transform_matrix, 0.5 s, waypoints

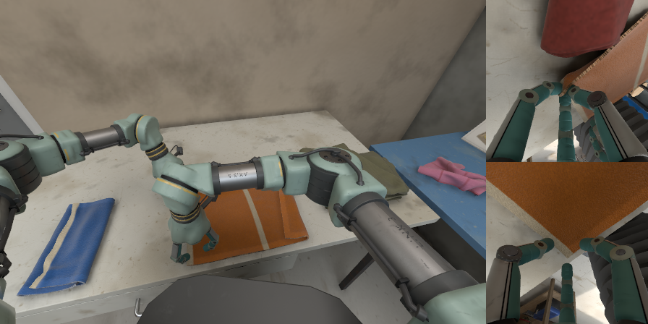R 344 161 828, -2 4 -100, -83 -56 -1, 42, tips 0 -29 146, 25 15 146, -25 15 146. L 516 245 819, -19 -39 -90, 45 -85 27, 0, tips 0 3 148, 10 -9 148, -3 -5 148. Base. Head 6 42. Camera 110 11 1349, 74 8 -67, 10 -99 0
right matrix: 0.558 -0.830 -0.016 0.344 -0.829 -0.558 0.037 0.161 -0.040 -0.007 -0.999 0.828; gripper: 0.042; thumb: 0.000 -0.029 0.146; index: 0.025 0.015 0.146; middle: -0.025 0.015 0.146
left matrix: 0.874 0.445 -0.192 0.516 0.348 -0.852 -0.390 0.245 -0.338 0.275 -0.900 0.819; gripper: 0.000; thumb: 0.000 0.003 0.148; index: 0.010 -0.009 0.148; middle: -0.003 -0.005 0.148
base: 0.000 0.000 0.000
head: 0.104 0.733

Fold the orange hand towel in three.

right matrix: 0.558 -0.830 -0.001 0.342 -0.830 -0.558 0.006 0.163 -0.006 -0.003 -1.000 0.801; middle: -0.026 0.015 0.146
left matrix: 0.874 0.446 -0.192 0.516 0.349 -0.852 -0.391 0.245 -0.338 0.275 -0.900 0.819; gripper: 0.043; thumb: 0.000 -0.027 0.125; index: -0.024 0.014 0.116; middle: 0.029 0.017 0.115
